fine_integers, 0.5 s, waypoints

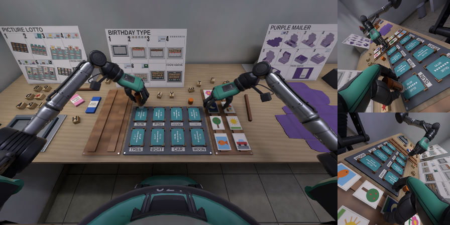R 461 -227 55, 0 0 -100, -1 100 0, 66, tips 15 6 124, 24 87 126, 6 87 126, -10 40 66, -22 40 59. L 479 141 86, 0 -1 -100, 0 100 -1, 18, tips 14 -31 124, 24 -65 125, 6 -64 125, -10 -43 55, -22 -42 50. Base. Head 0 48. Camera 127 0 493, 57 0 -82, 0 -100 0
46138,-22709,5531,-90,31367,48,6554,1528,633,12414,2357,8676,12560,609,8696,12563,-980,4002,6601,-2171,3953,5930,47916,14137,8624,2,-31393,109,1823,1430,-3131,12395,2426,-6548,12513,610,-6361,12532,-991,-4324,5547,-2178,-4202,5043,0,0,0,12,8456

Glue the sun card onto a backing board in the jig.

39778,-31615,4912,-89,31456,187,6556,1535,643,12417,2354,8695,12560,606,8715,12566,-983,4009,6533,-2079,3940,5999,47910,14142,8645,1,-31398,95,380,1730,-5631,11395,2184,-5096,12032,562,-5037,11939,-1030,-4281,5571,-2129,-4167,5100,-7,8,1,13,8445
